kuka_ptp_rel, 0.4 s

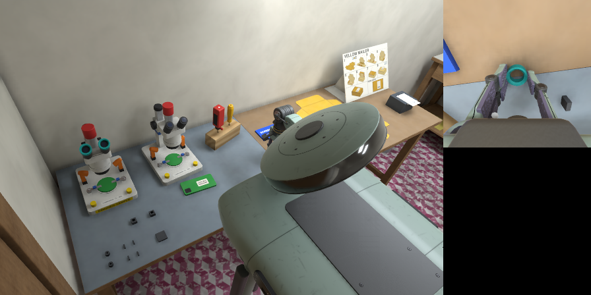R joints 91 91 -87 89 -89 93 -82, 617 -404 23, 0 0 -100, -99 16 0, 37. Torso joints 621. Base. Camera -111 397 1036, 60 -40 -69, -51 -86 6

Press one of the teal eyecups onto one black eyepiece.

PTP_REL {A1 1.11, A2 3.99, A3 5.54, A4 5.54, A5 4.29, A6 1.98, A7 3.77}
GRIP(0.0)
